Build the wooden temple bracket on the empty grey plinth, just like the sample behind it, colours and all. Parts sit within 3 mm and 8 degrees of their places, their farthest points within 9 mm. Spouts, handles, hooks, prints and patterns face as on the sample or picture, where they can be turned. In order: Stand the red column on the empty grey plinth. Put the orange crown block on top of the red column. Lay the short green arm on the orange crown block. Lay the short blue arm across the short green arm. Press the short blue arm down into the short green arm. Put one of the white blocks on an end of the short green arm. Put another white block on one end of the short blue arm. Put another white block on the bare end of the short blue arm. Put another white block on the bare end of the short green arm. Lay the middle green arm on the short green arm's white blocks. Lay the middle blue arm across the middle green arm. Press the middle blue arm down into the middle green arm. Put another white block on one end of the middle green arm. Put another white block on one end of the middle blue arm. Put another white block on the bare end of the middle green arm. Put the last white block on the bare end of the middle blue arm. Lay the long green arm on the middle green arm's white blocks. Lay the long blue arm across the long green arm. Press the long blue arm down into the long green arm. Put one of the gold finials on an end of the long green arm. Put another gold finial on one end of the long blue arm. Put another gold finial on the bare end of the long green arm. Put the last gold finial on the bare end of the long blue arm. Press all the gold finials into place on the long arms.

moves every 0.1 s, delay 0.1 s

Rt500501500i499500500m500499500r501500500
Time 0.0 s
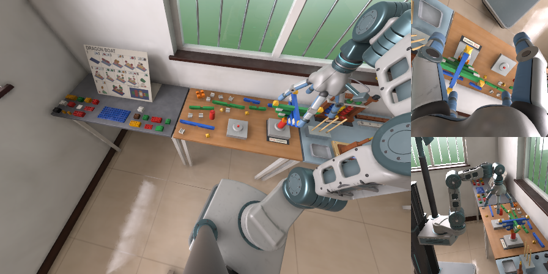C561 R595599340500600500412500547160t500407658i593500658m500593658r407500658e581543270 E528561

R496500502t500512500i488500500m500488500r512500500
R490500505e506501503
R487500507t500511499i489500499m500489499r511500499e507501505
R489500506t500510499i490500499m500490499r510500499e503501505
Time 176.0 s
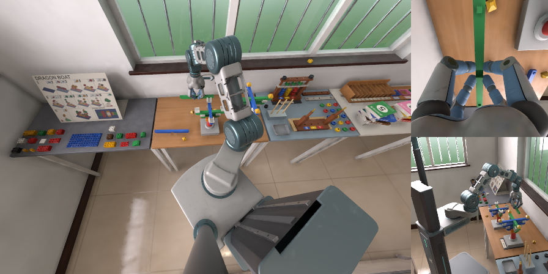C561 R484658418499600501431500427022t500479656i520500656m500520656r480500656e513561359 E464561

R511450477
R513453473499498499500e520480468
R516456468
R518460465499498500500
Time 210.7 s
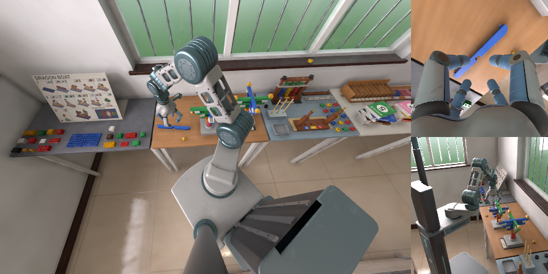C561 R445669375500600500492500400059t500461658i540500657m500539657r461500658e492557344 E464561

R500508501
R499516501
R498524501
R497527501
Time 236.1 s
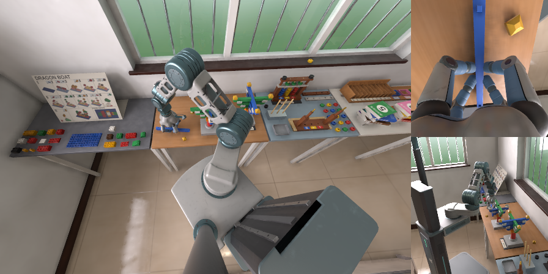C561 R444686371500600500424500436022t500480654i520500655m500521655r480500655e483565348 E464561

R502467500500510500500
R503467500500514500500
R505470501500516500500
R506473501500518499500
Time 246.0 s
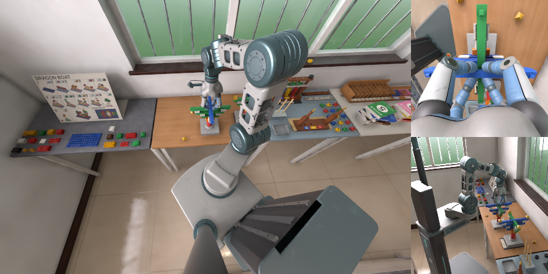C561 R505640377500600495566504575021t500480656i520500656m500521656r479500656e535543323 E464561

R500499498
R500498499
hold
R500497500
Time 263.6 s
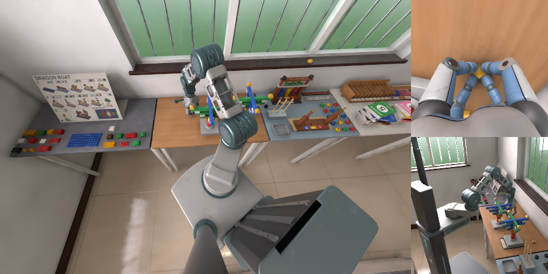C561 R474692410500600500543500590017t500482656i518500656m500518656r481500656e499573368 E464561

R499478501500499500500
R499463502500495500500
R500455503500490500500
R502451503500486500500
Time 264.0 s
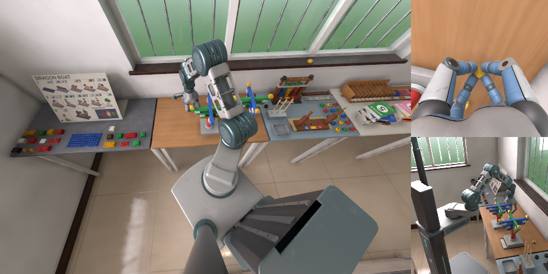C561 R474678411499600501536500593017t500482656i518500657m500518656r481500656e503565364 E464561

R505450501500483500500
R509451500500482499500
R513453498500481499500
R517454497499482499500
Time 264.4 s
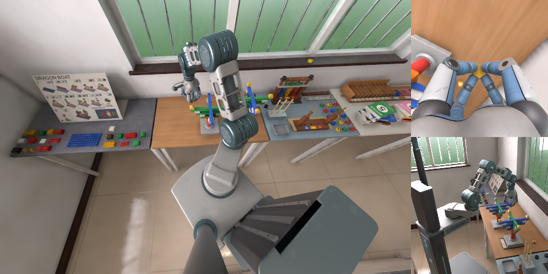C561 R477657411499600501511499599017t500482656i518500657m500518656r481500656e509556355 E464561

R521454495499483500500
R526455493500488500500e526487478
R531458491500493500500
R534464490
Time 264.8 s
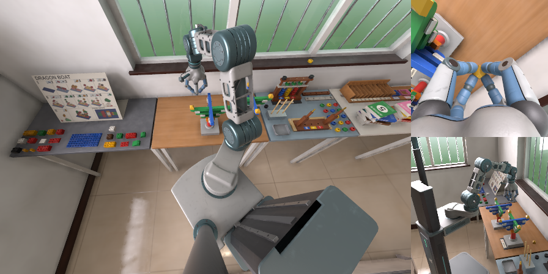C561 R488638408499600501493498600017t500482656i518500657m500518656r481500656e519550346 E464561

R535473489
R531486490
R525498491
R515508495
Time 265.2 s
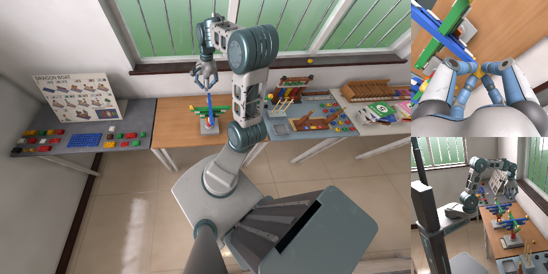C561 R501631404499600501492499600017t500482656i518500657m500518656r481500656e528547338 E464561

R507513498499500499500
R503512499
R501509500
R500505500
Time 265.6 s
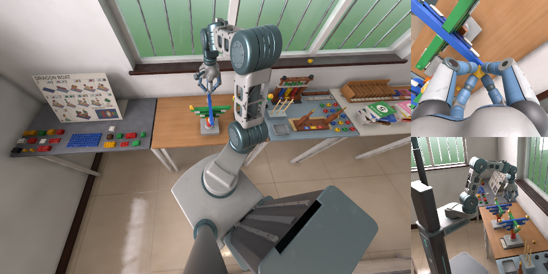C561 R503636403500600500492500600017t500482656i518500657m500518656r481500656e528547339 E464561

hold
hold
hold
R500504501500501500500
R500508501500503500500
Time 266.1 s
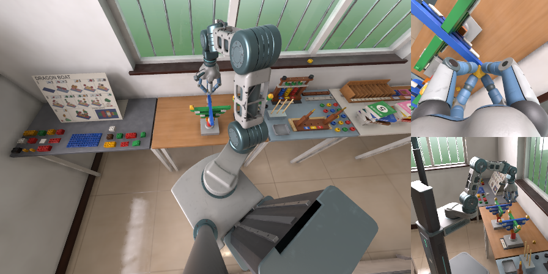C561 R503636403500600500492500600017t500482656i518500657m500518656r481500656e528547339 E464561

R500508501
R500505500
hold
hold
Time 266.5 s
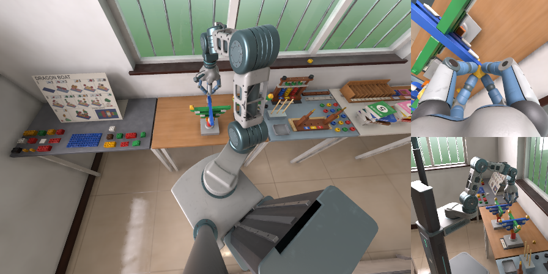C561 R503639403500600500495500600017t500482656i518500657m500518656r481500656e527548340 E464561

hold
R500499500t500503499i495500498m500495498r505500498
Rt500501500i499500500m500501500r499500500
R500498500t500498500i502500500m500502500r498500500
R500496500t500496500i504500500m500504500r496500500
R501489499t500494500i507500500m500506500r494500500
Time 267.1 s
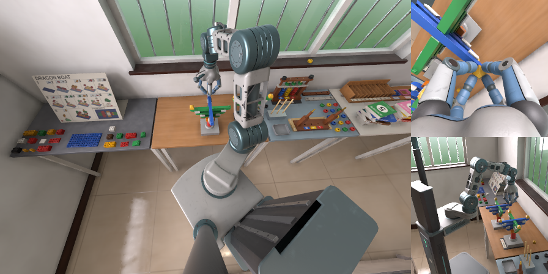C561 R503638403500600500495500600022t500479657i520500657m500520657r479500657e528548340 E464561

R505480498500498500500t500494500i507500500m500506500
R515472499500494500500t500496501r496500501
R527468502500491500500
R537469507500489500500m500501501
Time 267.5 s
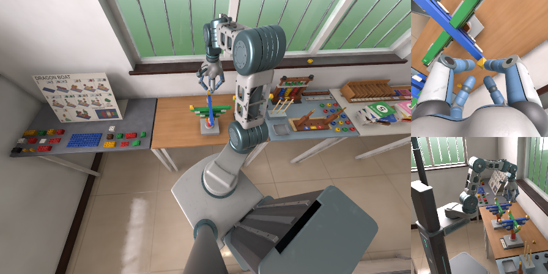C561 R509628403499600501487499599033t500474657i526500657m500526657r474500657e531546336 E464561

R543473512500487500500
R548479516500486499500
R550484518500485499500
R550490519500484499500e517509515
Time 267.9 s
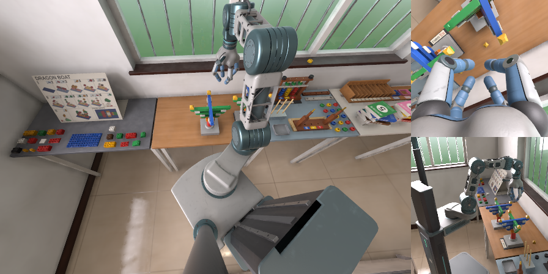C561 R529618409499600501467499594034t500473658i527500657m500527658r473500657e537547337 E464561

R551495520500483499500
R551501521500483500500
R550506522500483500500
R548513522500482499500
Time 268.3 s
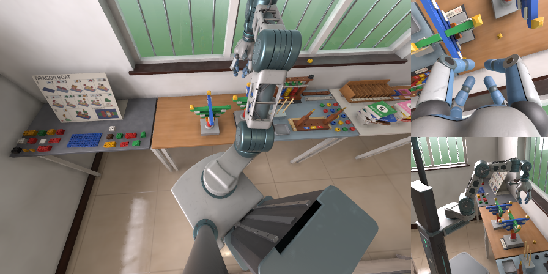C561 R550618418499600500445500583034t500473658i527500657m500527658r473500657e545552346 E464561

R547519522501482499500
R543525522501482499500
R540530521501482499500
R535537519501482499500
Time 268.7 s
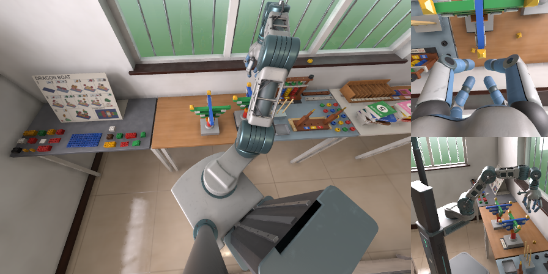C561 R569628427499600500425500566034t500473658i527500657m500527658r473500657e553561357 E464561

R531541518501483499500
R526546516501483499500e516531519
R520549514501483500500
R513552511501484500500
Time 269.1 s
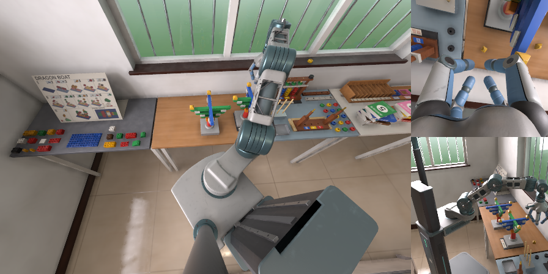C561 R581646433499600500410499545034t500473658i527500657m500527658r473500657e560574365 E464561

R505554509501485499500
R494555505501486499500
R487553500500488499500
R481545495501490499500
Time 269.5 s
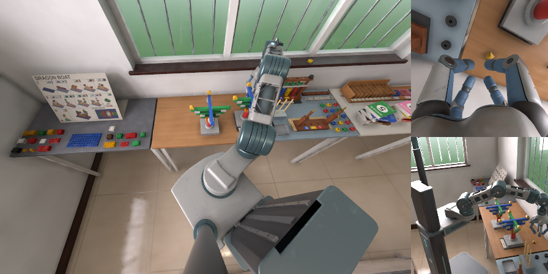C561 R581669435499600500403500526034t500473658i527500657m500527658r473500657e561583369 E464561

R479537493501492499500
R484527493
R490520496500499500500
R495514498
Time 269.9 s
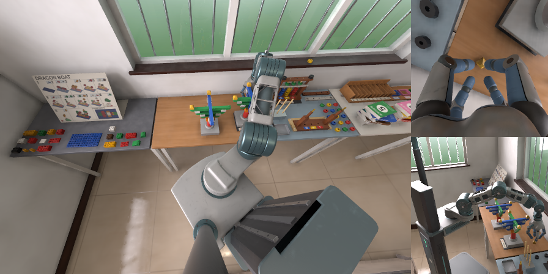C561 R574682433500600500402500518034t500473658i527500657m500527658r473500657e559585369 E464561

R498509500
hold
R500501500
hold
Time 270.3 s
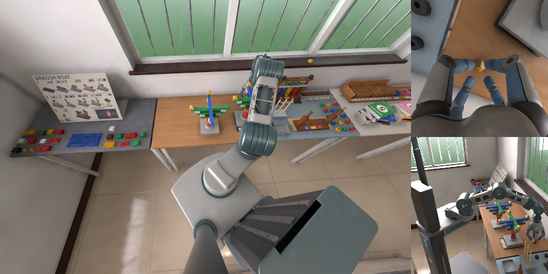C561 R574684433500600500402500518034t500473658i527500657m500527658r473500657e559586370 E464561

hold
R499506500e501506499
R499513499
R499515499
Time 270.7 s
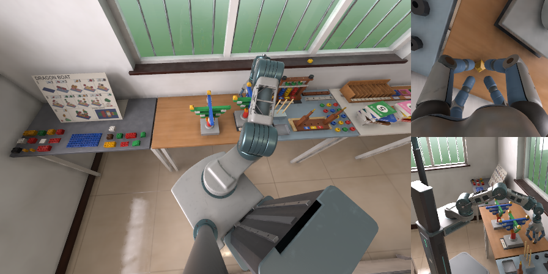C561 R574687432500600500402500518034t500473658i527500657m500527658r473500657e559588370 E464561

R499514500
R499511500
R500508500
hold
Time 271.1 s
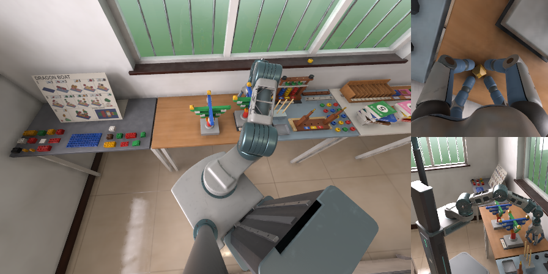C561 R573691432500600500402500518034t500473658i527500657m500526658r473500657e559590371 E464561

hold
Rt500505500i496500501m500495500r505500500
hold
Rt500506500i496500500m500494500r505500500
Rt500505500i495500500m500494500r505500500
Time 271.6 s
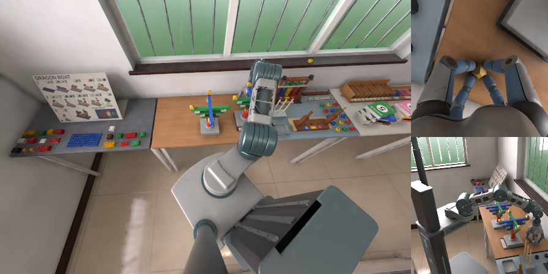C561 R573691432500600500402500518026t500478658i524500658m500523658r477500658e559590371 E464561

Rt500501499i498500499m500499499r501500499
Rt500504498i493500497m500494497r506500497
Rt500507497i490500496m500490496r510500496
Rt500508497i488500495m500488495r512500495
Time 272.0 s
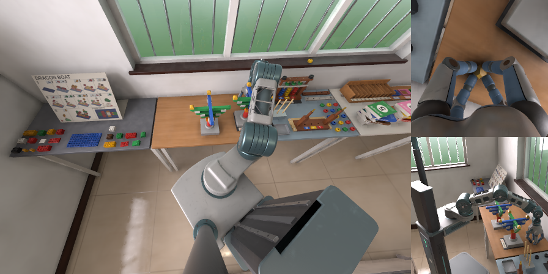C561 R574691432500600500402500519019t500481657i520500656m500519657r481500656e559590371 E464561

R500500500
R501493499
R504484499i491500496
R509473498
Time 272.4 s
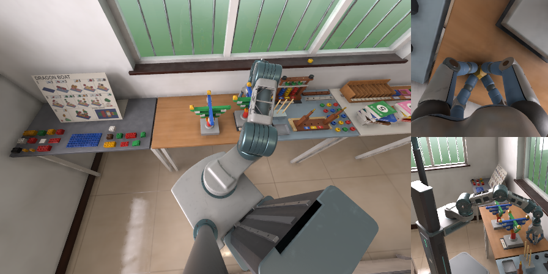C561 R574690432500600500402500519017t500482657i518500656m500518657r482500656e559588370 E464561

R514465498
R514456500
R510449502
R503445502
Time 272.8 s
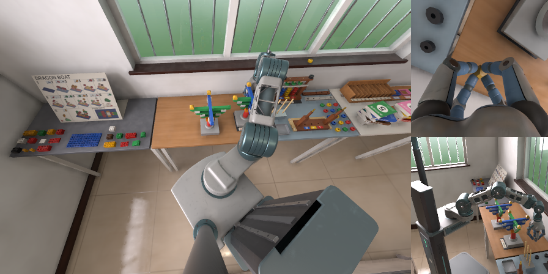C561 R579674432500600501402500519017t500482657i519500656m500518657r482500656e561580366 E464561

R498445500e497482490
R494445496499498500500
R491446492499496500500
R485448489500494500500
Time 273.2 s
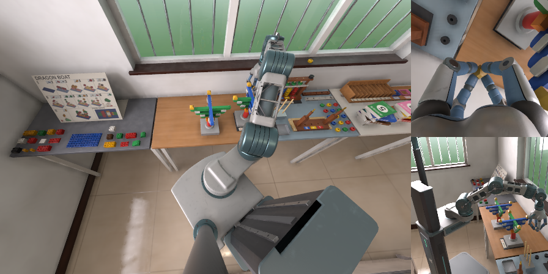C561 R578650431500600500401500517017t500482657i519500656m500518657r482500656e558571361 E464561

R481451485500493500500
R477456478499493500500
R473461474499493500500
R470468469499492501500
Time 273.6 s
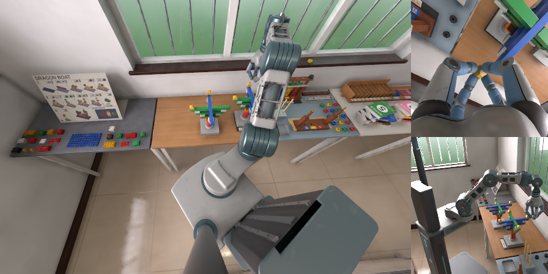C561 R571632425501600501400501508017t500482657i519500656m500518657r482500656e555562354 E464561

R468475464499492501500
R466484460499492500500e492480459
R464492458499492500500
R465501457499493501500i490500495m500490496
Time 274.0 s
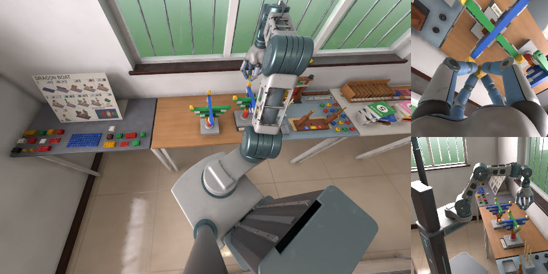C561 R556621408501600501400501495017t500482657i519500656m500518657r482500656e550550334 E464561

R465508458500494501500
R466515459499496500500
R467519461499498500500
R471522467
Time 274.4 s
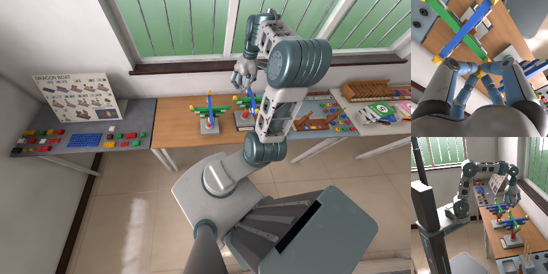C561 R541625391501600501401501488017t500482657i518500656m500518657r482500656e547545319 E464561

R476522473
R481519480
R487515487
R493511494
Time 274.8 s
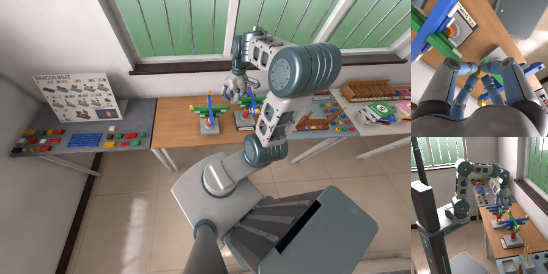C561 R532633380501600500401501488017t500482657i518500656m500518657r482500656e547544314 E464561

R498508498
R499504500
hold
R500500500
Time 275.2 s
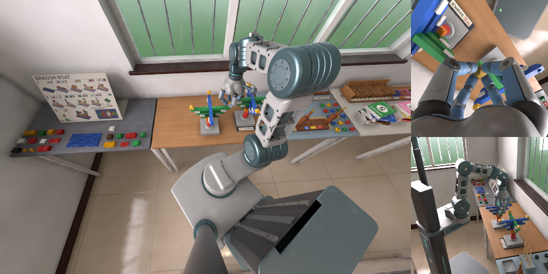C561 R531636379501600500401501488017t500482657i518500656m500518657r482500656e546544314 E464561

hold
R500501500500499501500
R500505500500496501500
R500508500499494501500
R499507500499495501500t500506498r511499495
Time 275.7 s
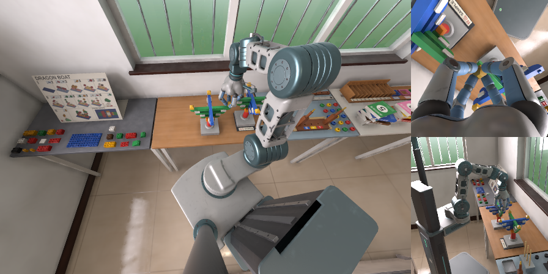C561 R530638379500600500401500484017t500482657i518500656m500518657r482500656e546544315 E464561

R499504500
R500502500
hold
R500501500
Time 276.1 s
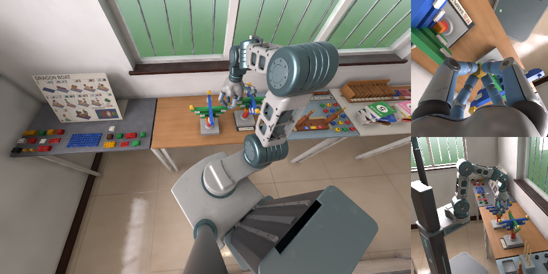C561 R530639380499600499402499481017t500482657i518500656m500518657r482500656e546544316 E464561

R500501500t500505497i490499495m500492496r510499495
hold
Rt500505498i491499496r510499495
Rt500504498i493499496m500494497r508499496
R500499500t500501500i498500499m500498499r503500499
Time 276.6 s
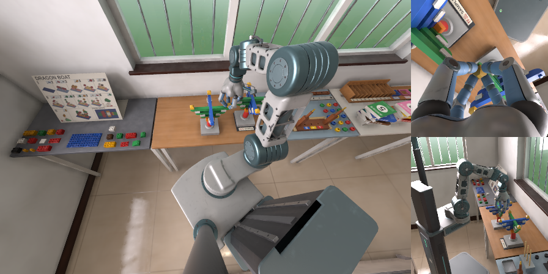C561 R530639380499600499402499481018t500482657i518500656m500518657r482500656e546544316 E464561

Rt500499500i501500500m500501500r499500500
R500498500t500497500i503500500m500503500r497500500
R500496500t500495500i505500500m500505500r495500500
R499489500t500494500i507500500m500507500r493500500
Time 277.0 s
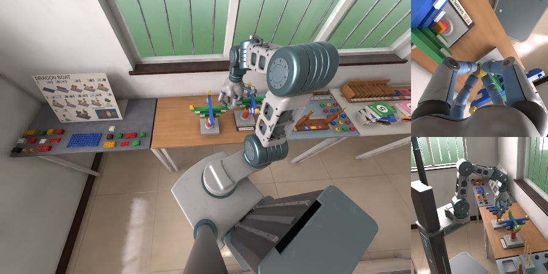C561 R530639379499600499402499481021t500480657i520500656m500520657r480500657e546544316 E464561

R499480502i504500501m500505501r495500501
R497472509m500503500
R494470517i501500501m500501500
R491476527
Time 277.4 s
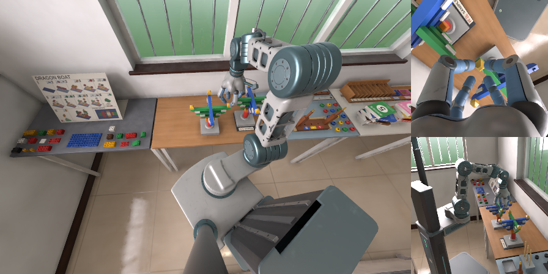C561 R530629382499600500402499481033t500474657i526500657m500526657r474500657e546544316 E464561

R489484535
R487497540
R486510543e487512541
R486523541501500499500e487516541
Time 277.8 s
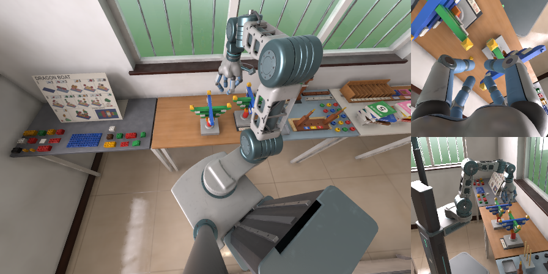C561 R525625397499600499402498481033t500474657i526500657m500526657r474500658e541547331 E464561

R488532538
R490539532
R491543527
R493546522
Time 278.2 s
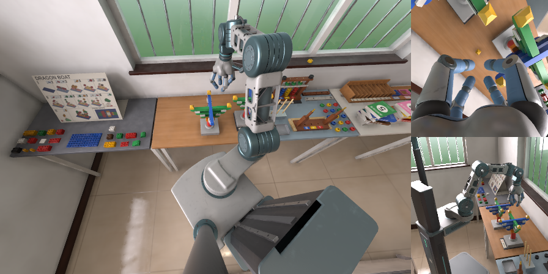C561 R520639412500600499402499481033t500474657i526500657m500526657r474500658e536555346 E464561

R494549517502501500500
R495551512
R496551508
R497551503e496523517
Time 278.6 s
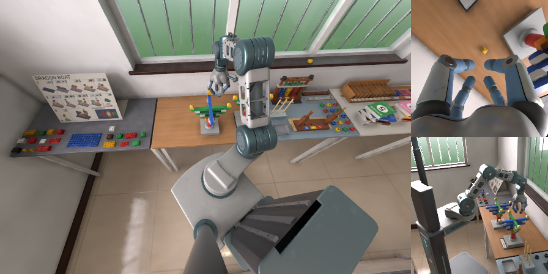C561 R518659419500600500402499482033t500474657i526500657m500526657r474500658e532563357 E464561

R497550498
R498542492
R498532488
R499520488
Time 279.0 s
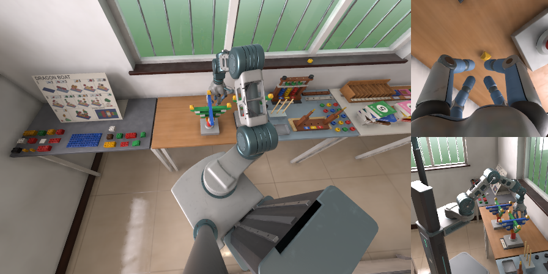C561 R516678417500600500402500482033t500474657i526500657m500526657r474500658e531570361 E464561

R500512489
R500507494
R499506498
hold
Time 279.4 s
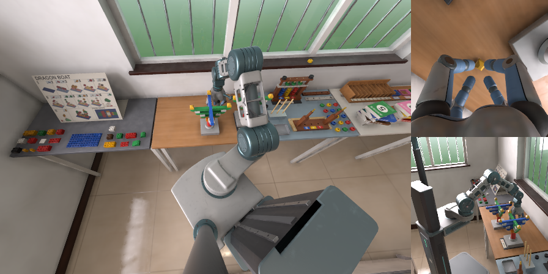C561 R516683414499600501402500482033t500474657i526500657m500526657r474500658e530571361 E464561

hold
hold
R500507499500500499500
R500513499
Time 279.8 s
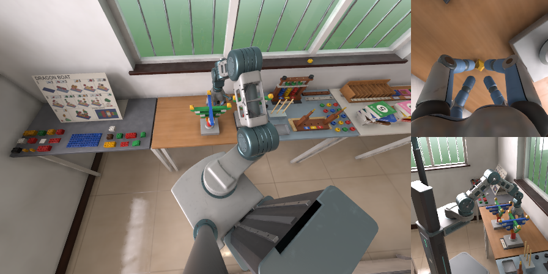C561 R516684414500600501402500482033t500474657i526500657m500526657r474500658e530571362 E464561

R500516500
R500514500
R500511500
R500507500500500500500
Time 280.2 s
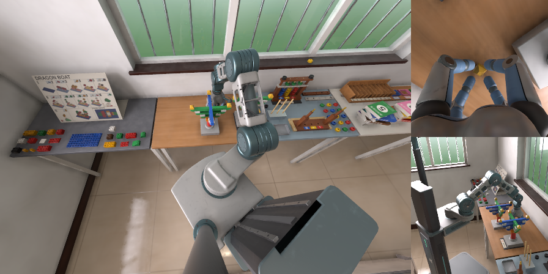C561 R516691414500600500402500482033t500474657i526500657m500526657r474500658e529574364 E464561

R500504500
hold
hold
Rt500504500i495500500m500496500r505500500
hold
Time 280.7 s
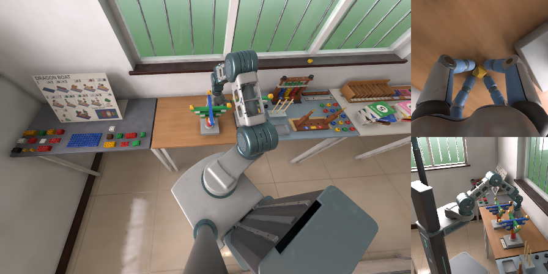C561 R516691414500600500402500482033t500474657i526500657m500526657r474500658e529575365 E464561

Rt500504500m500496500r505500500
Rt500504500i495500500m500495500r505500500
Rt500504500i496500500
Rt500502499i496500498m500496498r505500498
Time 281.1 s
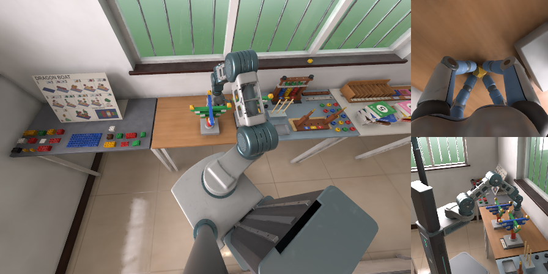C561 R516691414500600500402500482022t500479657i521500657m500521657r479500658e529575365 E464561

Rt500505498i491500496m500492496r509500496
Rt500507497i488500495m500488495r513500494
R501499500i489500495m500490495r511500495
R501493500
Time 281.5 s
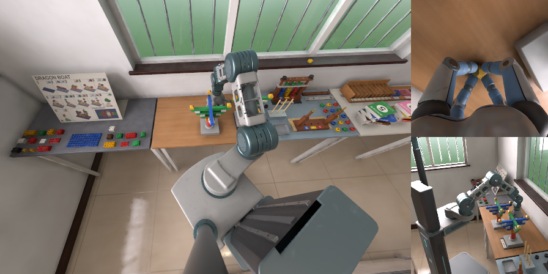C561 R516692414500600500402500482018t500482656i518500656m500518656r482500657e529575365 E464561

R504487505
R508485511m500491496
R511478515
R511466513499501500500
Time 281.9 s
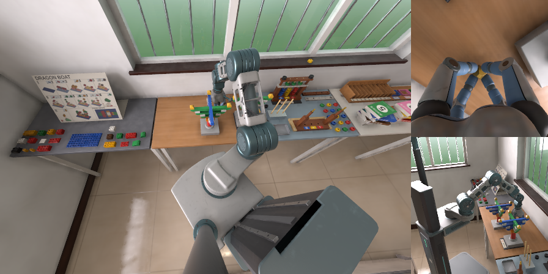C561 R518686417500600500402500482018t500482656i518500657m500518656r482500657e531572364 E464561

R509455509500502500500
R505450503500503500500e508481482
R502448497500504500500
R501447492500504500500
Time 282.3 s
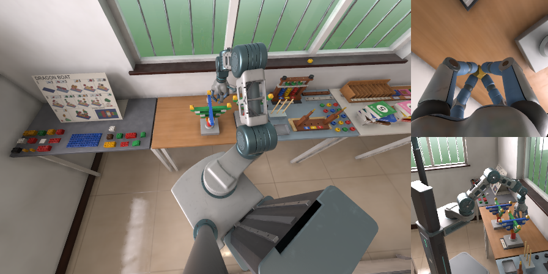C561 R521667420500600500401500485018t500482656i518500657m500519656r482500657e534564357 E464561

R499449487499503500500
R497451483499503500500
R495452479499504500500
R494454474499504500500
